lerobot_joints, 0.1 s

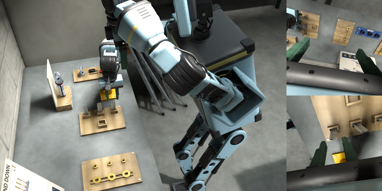R joints 98 34 -84 108 -98 93 -16, 446 -130 109, 1 -1 -100, 100 -2 1, 36. L joints 152 22 -89 75 -52 115 -118, 415 122 515, 0 -1 -100, 0 100 -1, 110. Torso joints 471. Base. Camera 522 1000 1109, -15 -73 -66, -97 22 -3
{"right_j1.pos": 98.2, "right_j2.pos": 34.0, "right_j3.pos": -84.0, "right_j4.pos": 108.0, "right_j5.pos": -98.2, "right_j6.pos": 93.4, "right_j7.pos": -15.6, "right_grip.pos": 33, "left_j1.pos": 152.2, "left_j2.pos": 22.1, "left_j3.pos": -89.1, "left_j4.pos": 75.1, "left_j5.pos": -52.0, "left_j6.pos": 115.2, "left_j7.pos": -118.0, "left_grip.pos": 100, "t1.pos": 470.8, "forward.pos": 0.0, "left.pos": 0.0, "turn_left.pos": 0.0}

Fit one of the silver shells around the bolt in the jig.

{"right_j1.pos": 95.5, "right_j2.pos": 34.2, "right_j3.pos": -85.5, "right_j4.pos": 107.4, "right_j5.pos": -101.4, "right_j6.pos": 90.9, "right_j7.pos": -16.0, "right_grip.pos": 33, "left_j1.pos": 152.2, "left_j2.pos": 22.2, "left_j3.pos": -89.1, "left_j4.pos": 75.1, "left_j5.pos": -52.0, "left_j6.pos": 115.2, "left_j7.pos": -118.0, "left_grip.pos": 100, "t1.pos": 470.8, "forward.pos": 0.0, "left.pos": 0.1, "turn_left.pos": 0.0}
